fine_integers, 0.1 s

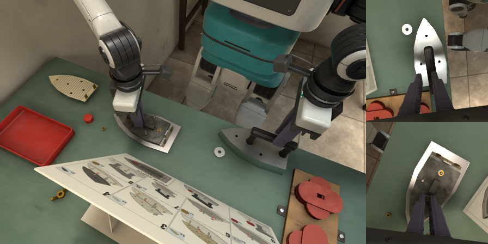R 439 -145 37, 0 1 -100, 89 45 0, 9. L 327 211 121, 0 0 -100, -99 -14 0, 21. Base. Camera 666 118 580, -46 -24 -86, -52 85 4
43911,-14502,3748,-16450,-26729,-73,948,32733,21087,12111,23664,-20641,-4,2063,0,0,0

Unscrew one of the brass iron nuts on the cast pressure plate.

43912,-14502,3748,-15625,-27217,-72,2448,32729,21074,12138,23666,-20641,-6,2063,2,-3,-1
